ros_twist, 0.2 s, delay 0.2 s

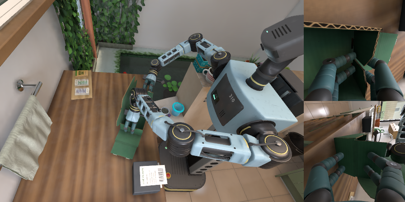R 435 -205 77, 25 90 -36, 10 35 93, 54, tips 18 -32 131, 19 38 131, -19 31 131, -19 -32 131. L 512 24 19, 11 41 -91, 19 89 42, 0, tips 19 9 129, 19 -3 126, -19 -4 126, -19 8 129. Base. Camera 521 400 743, -14 -63 -76, -98 1 18

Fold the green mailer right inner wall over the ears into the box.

right_twist: {linear: {x: 0.023, y: 0.046, z: 0.003}, angular: {x: 0.01, y: 0.00, z: 0.09}}
right_gripper: {position: 0.054}
right_thumb: {thumb_x: 0.000, thumb_y: -0.009, thumb_z: 0.000}
right_index: {index_x: 0.000, index_y: 0.008, index_z: 0.001}
right_middle: {middle_x: 0.000, middle_y: 0.013, middle_z: 0.000}
right_ring: {ring_x: 0.000, ring_y: -0.012, ring_z: 0.000}
left_twist: {linear: {x: 0.000, y: 0.000, z: 0.000}, angular: {x: 0.00, y: 0.00, z: 0.00}}
left_gripper: {position: 0.000}
left_thumb: {thumb_x: 0.000, thumb_y: 0.000, thumb_z: 0.000}
left_index: {index_x: 0.000, index_y: 0.000, index_z: 0.000}
left_middle: {middle_x: 0.000, middle_y: 0.000, middle_z: 0.010}
left_ring: {ring_x: 0.000, ring_y: 0.000, ring_z: -0.005}
cmd_vel: {linear: {x: 0.000, y: 0.000}, angular: {z: 0.00}}
